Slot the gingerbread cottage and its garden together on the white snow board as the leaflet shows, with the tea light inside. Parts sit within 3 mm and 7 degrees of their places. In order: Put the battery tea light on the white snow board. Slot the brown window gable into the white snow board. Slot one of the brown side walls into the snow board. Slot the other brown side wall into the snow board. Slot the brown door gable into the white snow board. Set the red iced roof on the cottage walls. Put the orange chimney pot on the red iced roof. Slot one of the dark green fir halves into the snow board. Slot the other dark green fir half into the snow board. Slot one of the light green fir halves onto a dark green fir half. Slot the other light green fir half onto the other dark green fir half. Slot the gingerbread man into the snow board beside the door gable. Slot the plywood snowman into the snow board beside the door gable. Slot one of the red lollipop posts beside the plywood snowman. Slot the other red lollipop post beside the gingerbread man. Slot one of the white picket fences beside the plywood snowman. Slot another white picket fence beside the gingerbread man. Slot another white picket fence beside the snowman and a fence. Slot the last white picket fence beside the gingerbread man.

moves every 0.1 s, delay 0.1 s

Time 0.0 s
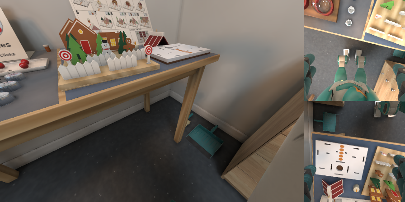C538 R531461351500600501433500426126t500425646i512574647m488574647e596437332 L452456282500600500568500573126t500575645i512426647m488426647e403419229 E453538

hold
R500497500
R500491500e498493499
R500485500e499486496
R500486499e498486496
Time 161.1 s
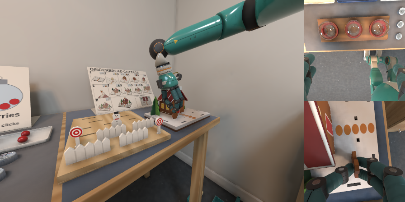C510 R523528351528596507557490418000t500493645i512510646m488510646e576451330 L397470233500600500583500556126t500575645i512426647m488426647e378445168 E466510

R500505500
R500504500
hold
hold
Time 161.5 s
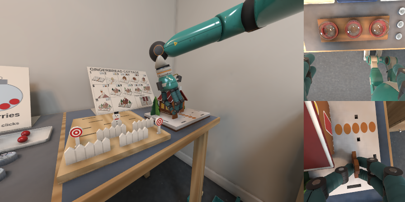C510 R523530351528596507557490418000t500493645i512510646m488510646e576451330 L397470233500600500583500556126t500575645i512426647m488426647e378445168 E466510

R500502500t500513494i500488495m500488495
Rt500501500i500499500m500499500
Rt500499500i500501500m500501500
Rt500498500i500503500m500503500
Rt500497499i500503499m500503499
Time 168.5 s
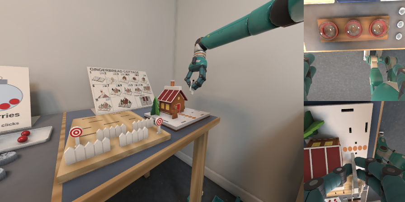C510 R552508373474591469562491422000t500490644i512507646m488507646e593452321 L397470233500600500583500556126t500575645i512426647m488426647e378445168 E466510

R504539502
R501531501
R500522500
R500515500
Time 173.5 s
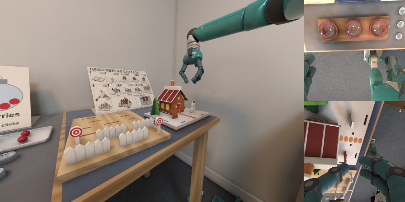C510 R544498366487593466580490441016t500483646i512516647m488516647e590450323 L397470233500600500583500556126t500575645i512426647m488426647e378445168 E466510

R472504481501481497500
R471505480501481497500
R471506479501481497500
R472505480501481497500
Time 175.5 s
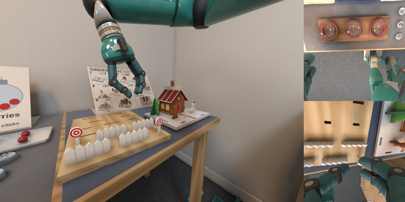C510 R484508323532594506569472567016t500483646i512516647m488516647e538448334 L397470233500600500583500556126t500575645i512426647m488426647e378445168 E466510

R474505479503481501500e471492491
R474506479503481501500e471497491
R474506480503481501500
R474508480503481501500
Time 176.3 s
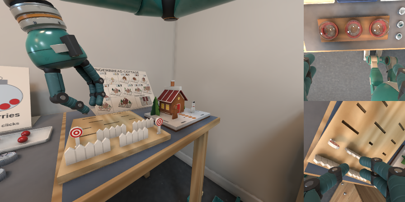C510 R461515306520593530524465591016t500483646i512516647m488516647e512447326 L397470233500600500583500556126t500575645i512426647m488426647e378445168 E466510

R491523493501494501500
R496519497
R499515499
R500509500
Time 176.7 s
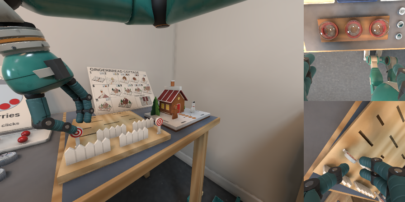C510 R457525303515593534515464592016t500483646i512516647m488516647e507452324 L397470233500600500583500556126t500575645i512426647m488426647e379445168 E466510

R500504500
hold
R501500500500499500500
hold
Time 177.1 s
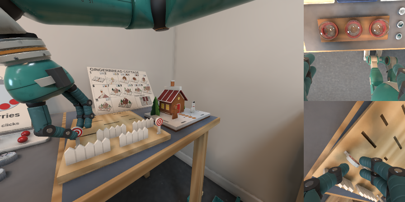C510 R457527303515593534515464592016t500483646i512516647m488516647e506454324 L397470233500600500583500556126t500575645i512426647m488426647e378445167 E466510

hold
Rt500505500i500495500m500495500
hold
Rt500505500i500495500m500495500
Rt500505500i500495500m500495500
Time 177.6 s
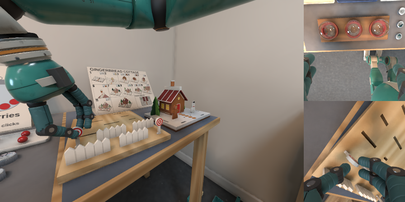C510 R457527303515593534514464592010t500486646i512513647m488513647e507454324 L397470233500600500583500556126t500575645i512426647m488426647e378445167 E466510

Rt500505500i500495500m500495500
Rt500505500i500495500m500495500
Ri500497500m500497500
Rt500510495i500492496m500493497
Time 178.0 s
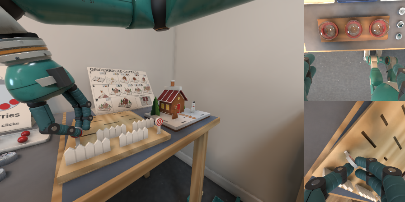C510 R457527303515593534514464592000t500491646i512509647m488508647e507454324 L397470233500600500583500556126t500575645i512426647m488426647e378445167 E466510

Rt500520488i500483491m500486492
Rt500526483i500477487m500481489
R500497500t500523485m500484491
R500492500i500476487
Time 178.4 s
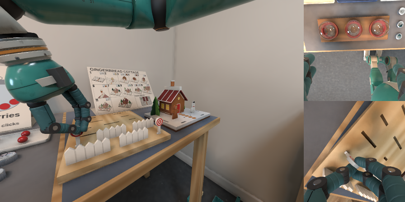C510 R457527303515593534514464592000t500496643i512508647m488501643e507454324 L397470233500600500583500556126t500575645i512426647m488426647e378445167 E466510

R500487500
R500484501
R504479503t500521487
R510474506
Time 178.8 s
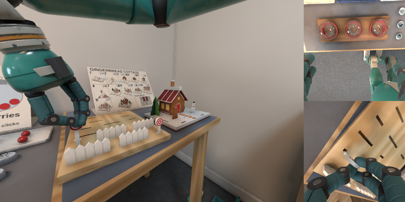C510 R457522303515593534514464592000t500496643i512508647m488500643e508451324 L397470233500600500583500556126t500575645i512426647m488426647e378445167 E466510

R519474512e525481507
R530480520
R539487526501500500500i500475486
R544493529
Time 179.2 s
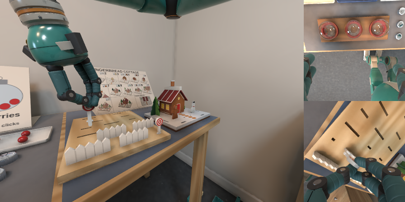C510 R465512308514593534514464592000t500496643i512508647m488500643e518444327 L397470233500600500583500556126t500575645i512426647m488426647e379445167 E466510

R545495529500499500500
R545495529500499500500e558497508
R545495530501499500500e559497503
R546495530e559501499
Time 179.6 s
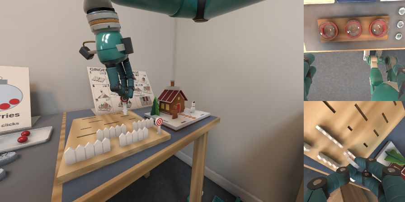C510 R484509320513593535513464592000t500496643i512508647m488500643e542443333 L397470233500600500583500556126t500575645i512426647m488426647e379445167 E466510

R546495529e559504495
R545495529501500500500e560503490
R545495530501499500500e557504485
R545495530e555505481
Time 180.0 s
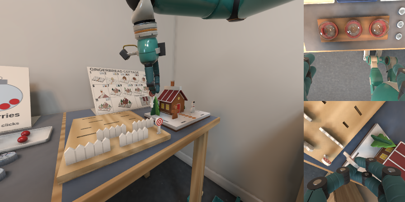C510 R504507333513593536513463592000t500496643i512508647m488500643e568444330 L397470233500600500583500556126t500575645i512426647m488426647e378445167 E466510

R546495530t500520488i500474485
R546495529501500500500
R545495529
R544495529501499500500
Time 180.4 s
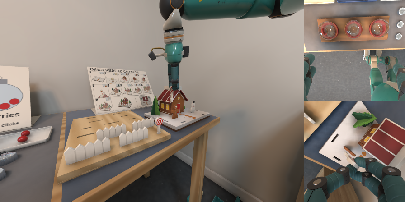C510 R524505346512592537512462592000t500496643i512508647m488500643e591447321 L397470233500600500583500556126t500575645i512426647m488426647e378445168 E466510

R541499527
R535506523
R527517518501500500500
R519528513
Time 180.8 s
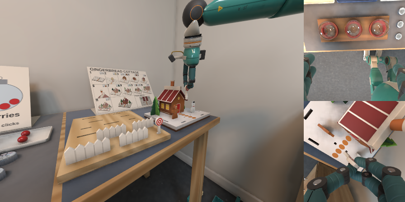C510 R542505358512592537511462592000t500496643i512508647m488500643e605449310 L397470233500600500583500556126t500575645i512426647m488426647e378445168 E466510

R512532508
R506529503
R501522501
R499515500
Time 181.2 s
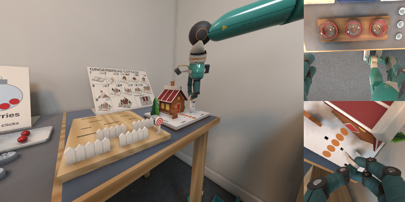C510 R548517361512592538511461591000t500496643i512508647m488500643e607451308 L397470233500600500583500556126t500575645i512426647m488426647e378445168 E466510

R500509500
Rt500520489i500473484
hold
hold
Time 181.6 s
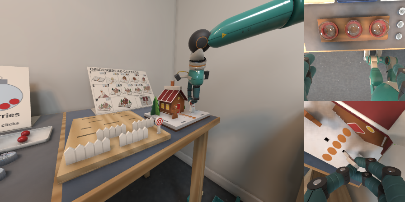C510 R548522361512592538511461591000t500496643i512508647m488500643e607451309 L397470233500600500583500556126t500575645i512426647m488426647e378445168 E466510

R500501500500499500500
R500502500501498500500
R500504500
R500506500
